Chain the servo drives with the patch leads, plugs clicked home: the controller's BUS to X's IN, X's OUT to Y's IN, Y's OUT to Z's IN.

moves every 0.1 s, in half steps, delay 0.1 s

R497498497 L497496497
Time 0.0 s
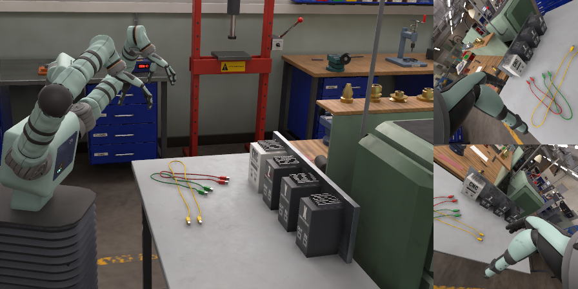C521 R439625660500600500599500489081t513490603i518589604m503590605e393604594 L450630755500600500401500511081t513510603i518411604m503410605e400637804

Lm500501500
Li498500500m500516499
Li497500500m500537488
Li496500500m501547468
Li497500500m502535463
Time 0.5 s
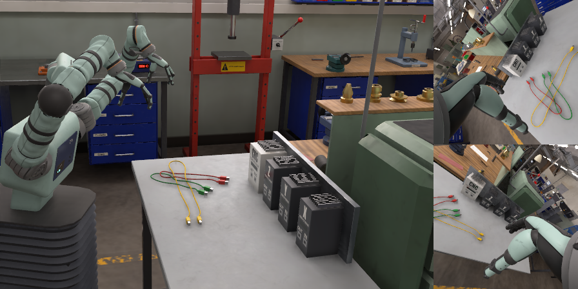C521 R439625660500600500599500489081t513490603i518589604m503590605e393604594 L450630755500600500401500511065t513510603i514411604m504455584e400637804

hold
Li499500500
Lm500501494
Lm500500496
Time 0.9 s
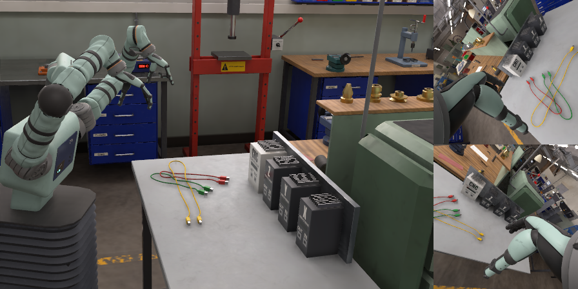C521 R439625660500600500599500489081t513490603i518589604m503590605e393604594 L450630755500600500401500511060t513511603i513411604m505464566e400637804

B501497500
B504489500
B509478500
B513468500
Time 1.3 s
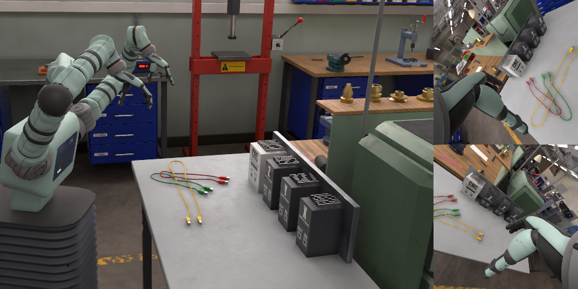C521 R440624656500600499599500489081t513490603i518589604m503590605e394604589 L451630752500600499401500511061t513511603i513411604m505464563e402637799

B516459500
B519451500
R497496497 B521446500
B523442500
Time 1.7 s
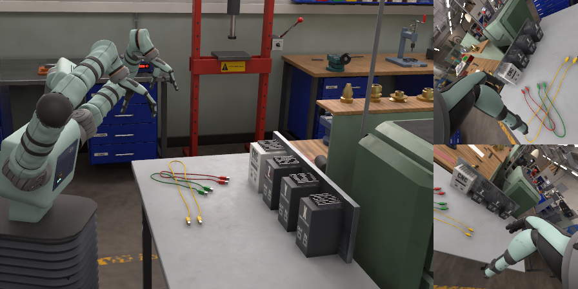C521 R446625632500600500599500489081t513490603i518589604m503590605e400604567 L458630728500600500401500511061t513511603i513411604m505464563e408637777

B524440500
B523441500
B522445500
B520449500
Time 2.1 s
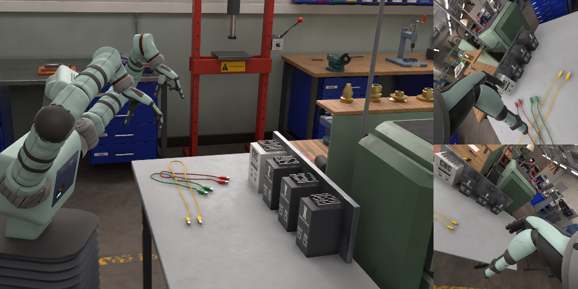C521 R454625605500600500599500489081t513490603i518589604m503590605e408604541 L465630701500600500401500511061t513511603i513411604m505464563e415637751

B517455500
B514464500
B510474499
B506484499
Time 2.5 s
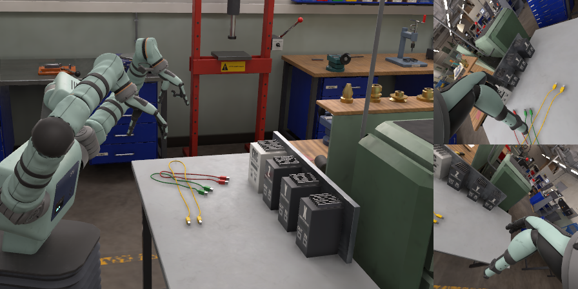C521 R458625587500600501599500489081t513490603i518589604m503590605e412604524 L469630683500600500401500511061t513511603i513411604m505464563e419637734

hold
hold
L499516503504492498500t500499500i500501500 B500500500
L506536489508482499500t500494501i500506501
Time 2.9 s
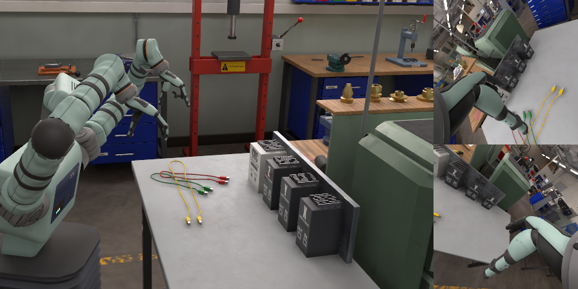C521 R458625588500600500599500489081t513490603i518589604m503590605e413604522 L470631683500600501400500508060t513510603i513412604m505464563e420637732

L514558472513472499500t500488501i500511501
L518578466513466499500t500485501i500515501
L518586471508466499500t500487500i500513500
L516588476503470501500t500488500i500512500
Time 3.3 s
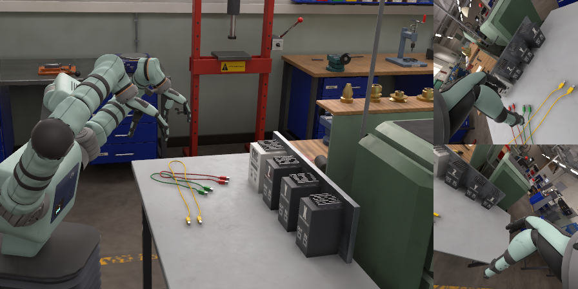C521 R459625586500600500599500489081t513490603i518589604m503590605e413604522 L474648677500600509401501484037t513495605i513427605m505464563e423638731

L516588476496476502500t500487500i500512500
L518586475490482502500t500487500i500511500
L519586472483486501500t500497500i500503500m500500499
L517586473480490498500t501489498i501511498m500500498
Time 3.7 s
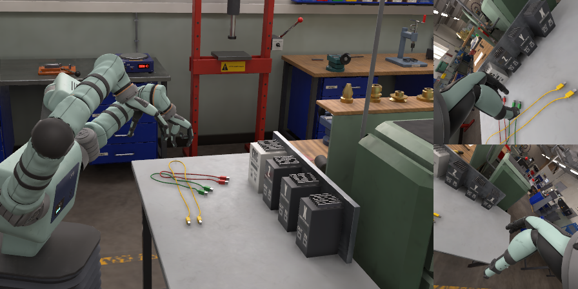C521 R458625587500600500599500489081t513490603i518589604m503590605e413604522 L478669672497600502405498469018t513482605i513439605m505464563e428643730

L518588475475494498500t500499500i500503500m500499500e505548513
L518588477468498496500t500497499i500504499m500500501
L517588480462502492500t500488497i501512497m500500499
L516586480458504487500t500498500i500501500m500501500
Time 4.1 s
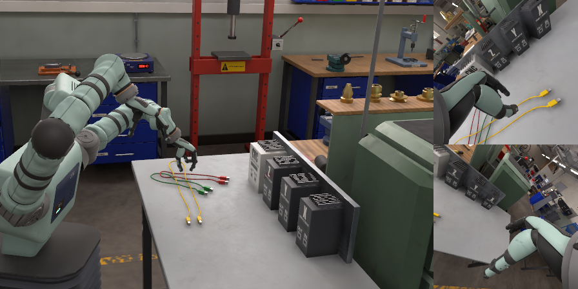C521 R459625587500600500599500489081t513490603i518589604m503590605e413604522 L483689666500598479406493468009t513476603i514447604m505463562e426653734

L516584482454508483500t500492499i500506499m500500498
L515578483450510480500t500507502i499492502m500500501
L510562487456510479500
L506548493464510481500
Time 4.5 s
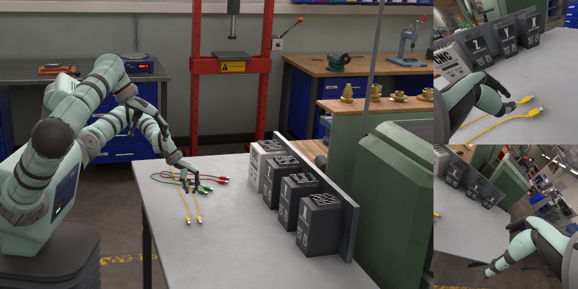C521 R458625587500600500599500489081t513490603i518589604m503590605e413604522 L487706661509584447403495476010t513477604i513445605m505464562e417658739

L504536494470508485500
L503526497477506488500
L503526497488504492500
L502528495
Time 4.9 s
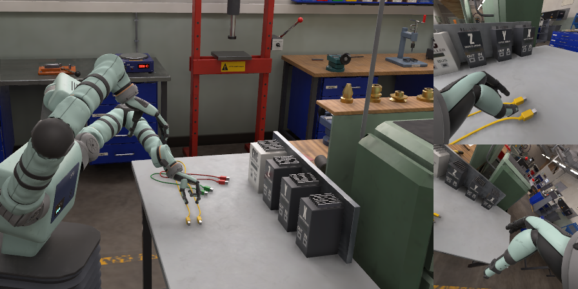C521 R458625587500600500599500489081t513490603i518589604m503590605e413604522 L488714660512573433402500482014t513479605i513443605m505464562e414663741

L502520495
L500510496
hold
hold
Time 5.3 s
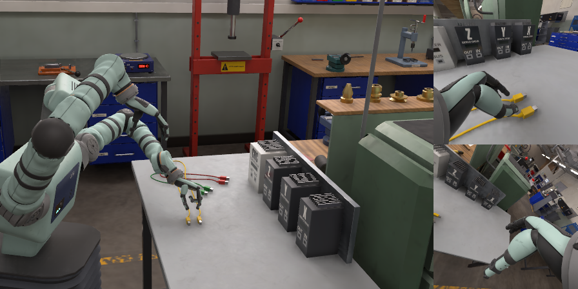C521 R458625587500600500599500489081t513490603i518589604m503590605e413604522 L488718659512573433402500482014t513479605i513443605m505464562e415667741

hold
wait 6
L495494498
hold
hold
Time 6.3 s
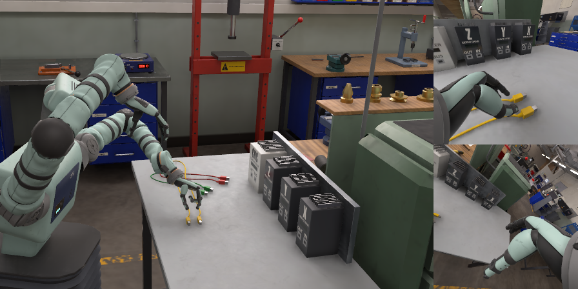C521 R458625587500600500599500489081t513490603i518589604m503590605e413604522 L488717659512573433402500482014t513479605i513443605m505464562e415666741

L521508482499498498500
L538522467497496499500
L531530470
L513530479500498500500
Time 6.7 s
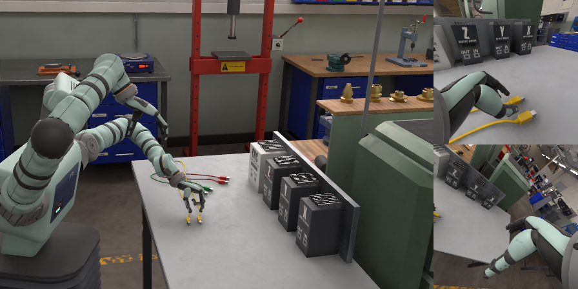C521 R458625587500600500599500489081t513490603i518589604m503590605e413604522 L493721655514572432402500480014t513479605i513443605m505464562e421677738

L502520488
L498510494
hold
hold
